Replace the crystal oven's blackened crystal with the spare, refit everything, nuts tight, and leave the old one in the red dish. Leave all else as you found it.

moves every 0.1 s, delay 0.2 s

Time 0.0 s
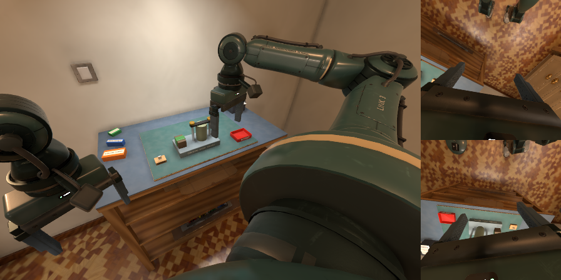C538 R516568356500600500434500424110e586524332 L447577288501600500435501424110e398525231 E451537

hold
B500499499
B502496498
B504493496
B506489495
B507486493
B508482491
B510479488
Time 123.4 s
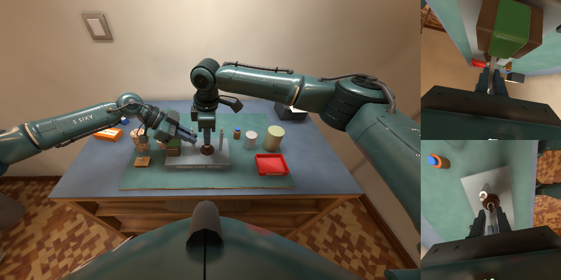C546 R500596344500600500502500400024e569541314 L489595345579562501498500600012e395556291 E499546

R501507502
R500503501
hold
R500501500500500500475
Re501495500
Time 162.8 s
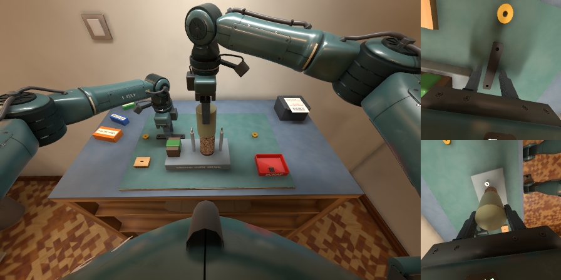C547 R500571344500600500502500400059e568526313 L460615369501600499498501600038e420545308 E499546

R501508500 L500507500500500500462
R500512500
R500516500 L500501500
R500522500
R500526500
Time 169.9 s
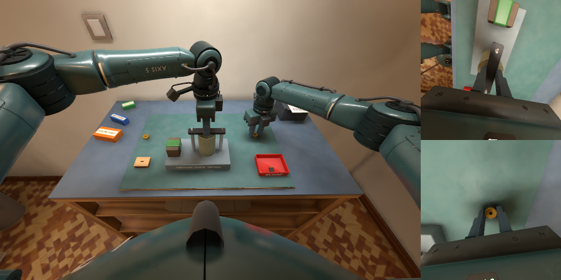C547 R549618370500600500596500528025e589550308 L499586345501600499498501600021e433528311 E499546

R500496501
R500491501
R500487500
R500487500
R499491500
R500497500
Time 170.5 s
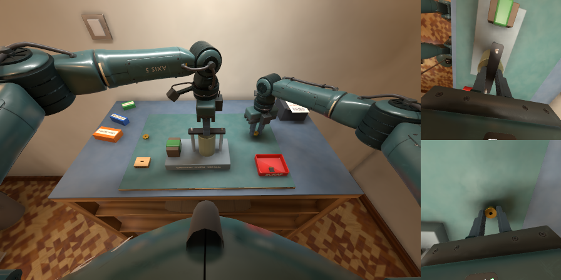C547 R549614371500600500596500528025e589548308 L499586345501600499498501600021e433528311 E499546

hold
hold
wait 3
R500501501
hold
hold
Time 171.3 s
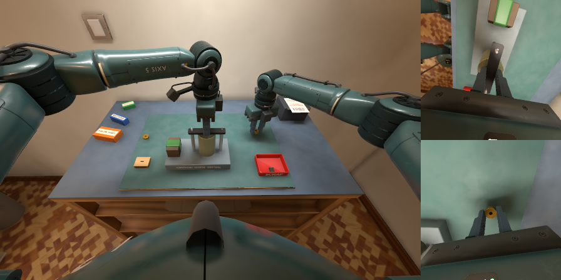C547 R549612371500600500596500528025e590547308 L499586345501600499498501600021e433528311 E499546

hold
L500501500
L500500500500500500517
hold
hold
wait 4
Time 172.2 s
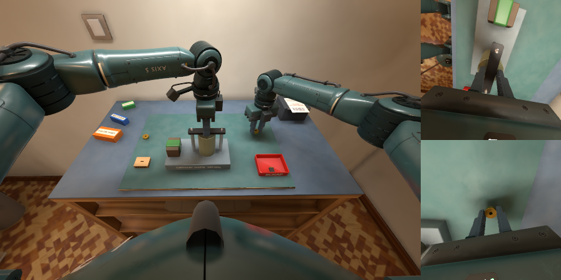C547 R549612371500600500596500528025e589547308 L499586345501600499498501600030e433528311 E499546

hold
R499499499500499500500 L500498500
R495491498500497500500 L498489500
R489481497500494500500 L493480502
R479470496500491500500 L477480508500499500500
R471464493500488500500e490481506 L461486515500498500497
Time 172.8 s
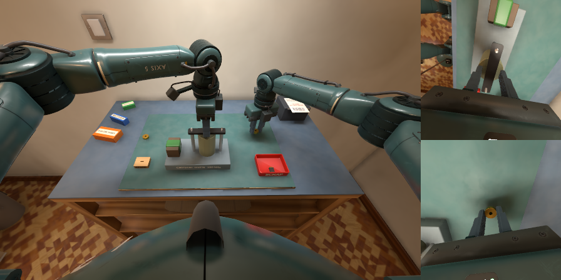C547 R548611370500600500595500530025e589547308 L499584345501600499498501600038e432527310 E499546

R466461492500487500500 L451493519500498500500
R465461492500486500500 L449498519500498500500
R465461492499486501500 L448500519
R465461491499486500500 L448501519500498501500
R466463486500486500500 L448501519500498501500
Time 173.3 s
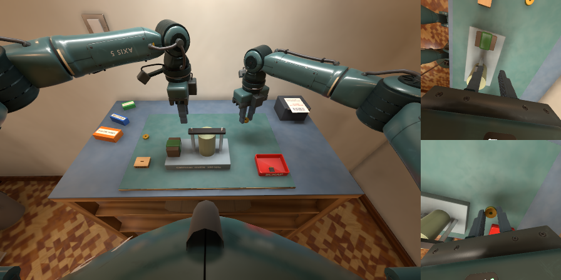C547 R534592367500600501587499550026e584538311 L479578352501600500495500600035e419525307 E499546

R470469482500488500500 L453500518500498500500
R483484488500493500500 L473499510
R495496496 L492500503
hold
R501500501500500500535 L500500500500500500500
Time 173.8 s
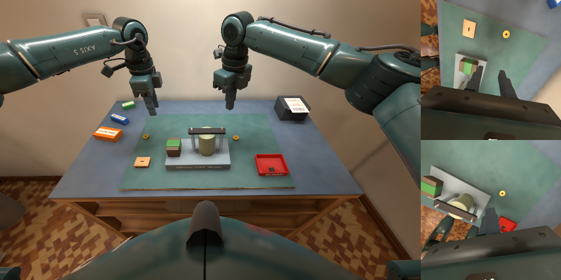C547 R518575360501600500574499568000e576530313 L455578361502600499492501600035e409527302 E499546

R508502505500502500500
R518507510500505500500
R525521513500508500500
R526535513500510500500
R518546509500511500500
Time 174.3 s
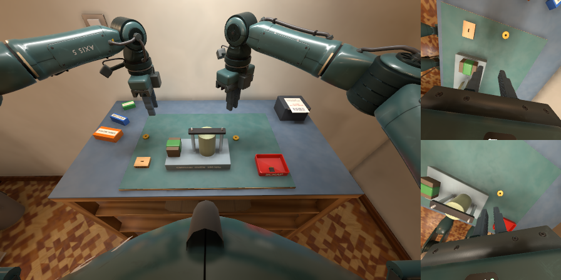C547 R522577362500600500576500565018e577531312 L455578361502600499492501600035e408527302 E499546

R508552505500511500500
R503553502500511500500e501523498
R501549500500510500500e499520498
R500537500500507500500
R499525500
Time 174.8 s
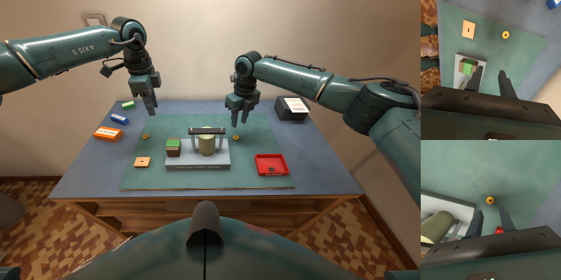C547 R529601366500600500587500549035e581543311 L455578361502600499492501600035e408526302 E499546

R499514500
R500507500
hold
hold
hold
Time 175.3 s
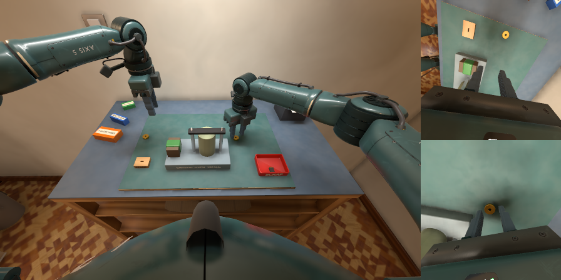C547 R529614366500600500590500544035e579549311 L455578361502600499492501600035e408527302 E499546

R500500500
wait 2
R498505499
R497510499
R498511499
R500509500
R500506500
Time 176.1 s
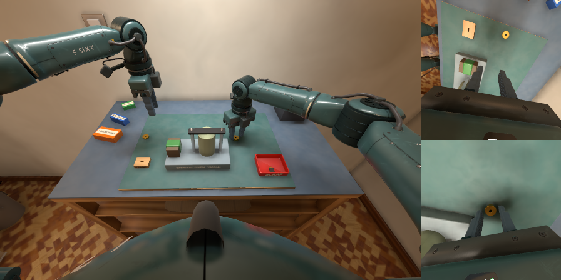C547 R529616366500600500590500544035e579550311 L455578361502600499492501600035e408527302 E499546

hold
hold
R500499500501500500465
hold
hold
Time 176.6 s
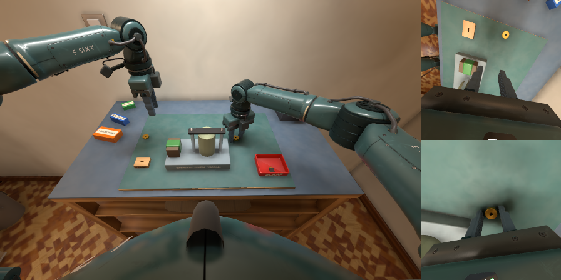C547 R529618366500600500590500544035e578551311 L455578361502600499492501600035e408527302 E499546

hold
hold
R500496500
R500492500
R500487500
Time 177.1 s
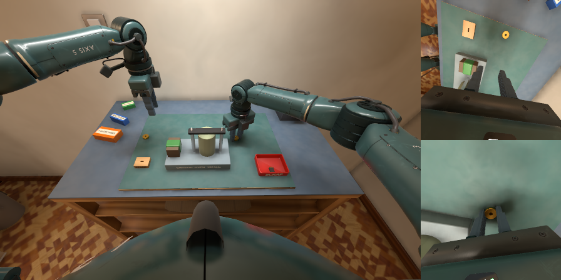C547 R529618366500600500590500544023e579551311 L455578361502600499492501600035e408527302 E499546

R500486500
R500491500
hold
hold
R498489500500498500500 L491500504
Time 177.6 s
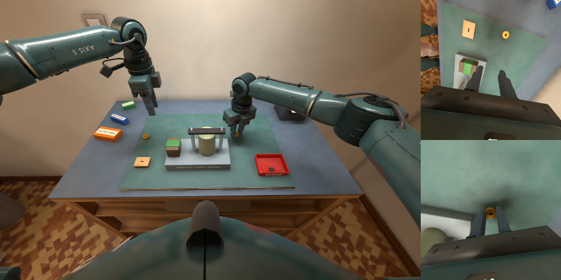C547 R529613366500600501590500544023e579549311 L455578361502600499492501600035e408527302 E499546

R495476499500495500500 L480500508500499500500
R490464497500491500500 L467504513
R487456496499489500500e497476502 L460510516500499500500
R485451496499489500500e493472503 L464523514500498501500
R485450495500488500500 L473536511
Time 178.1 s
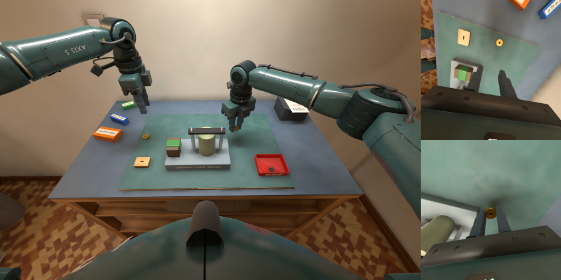C547 R526601365500600501585500552023e579545311 L444579365502600499491501600035e406527301 E499546

R484452490500488500500 L485545506500499500500
R483456483500488500500 L494550502500498500500
R483470472499489500500 L499548500
R485485463499490500500 L501542500
R489498463500491500500 L500531501501499500500
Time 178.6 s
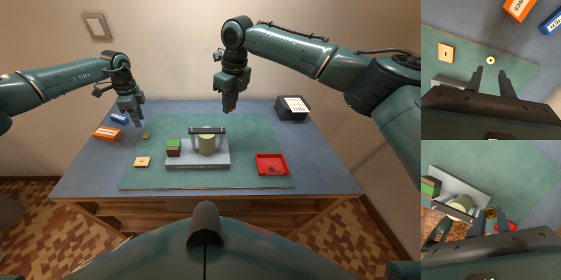C547 R517576359500600501572499570023e576532313 L434600369501600499488501599035e405536301 E499546

R492506469500493500500e509501498 L500520500
R495513481 L500510500
R497515492 L500505500
R499511498
R500505500
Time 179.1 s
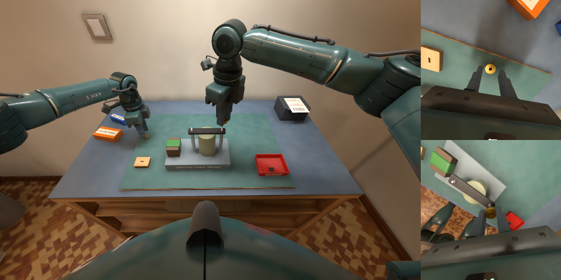C547 R512578344500600500563500578023e580531312 L434613369501600500487501599035e406543301 E499546

R500502500
hold
hold
L500500500
R500500500
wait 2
R500501500
R499502500
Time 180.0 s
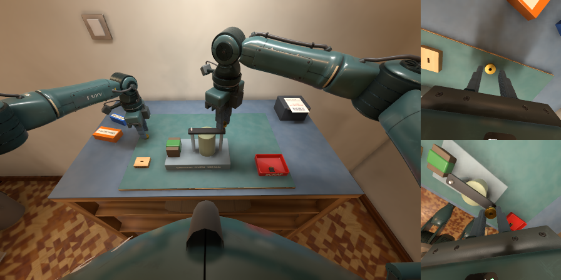C547 R512580344500600500563500577023e580533312 L434613369501600500487501599035e406544301 E499546

R499504500
R499505500
R500505500
R500505500500498500500
R500505501500494500500
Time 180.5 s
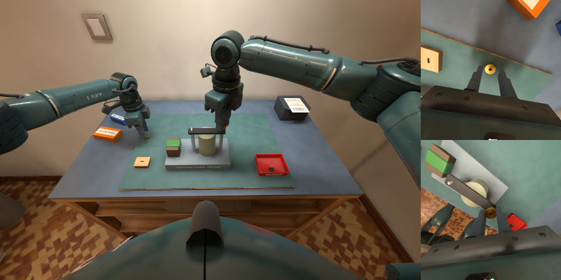C547 R512582344500600500563500577023e580534312 L434613369501600500487501599035e406544301 E499546

R500504501500490500500
R500502500500495500500
R500502500500505500500
R500502500500527500500
R500502500500549500500e500499500
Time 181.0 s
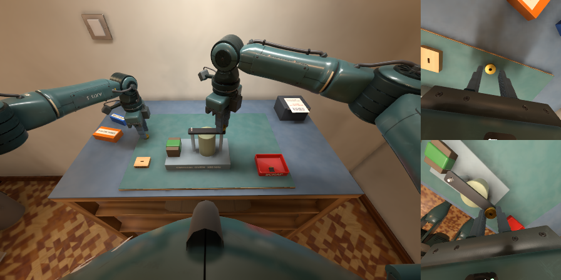C547 R512583344500600500557500582023e580535312 L434613369501600500487501599035e406544301 E499546

R500502500500559500500
R501502500500561500500
R501502500499561500500e500499500
R501502500499561500500
R500502500500562500500
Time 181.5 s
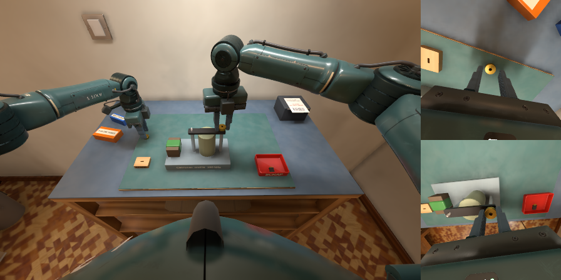C547 R512584344500600500600500504023e580535312 L434614369501600500487501599035e406544301 E499546

R501502500500562500500
R501502500499561500500e500499500
R501502500499561500500
R501502500500562500500
R501502500499562500500e500499500
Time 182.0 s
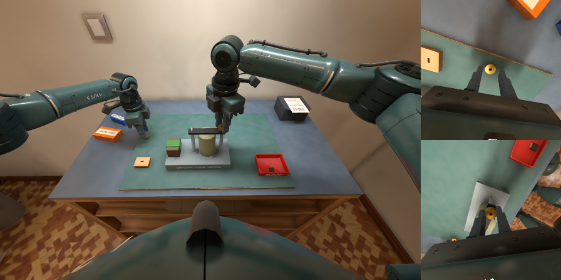C547 R512584344500600500547500412023e580535312 L434614369501600500487501599035e406544301 E499546

R501502500499561500500
R501501500500561500500
R501501500499562500500
R501501500499562500500e500499500
R501501500499561500500
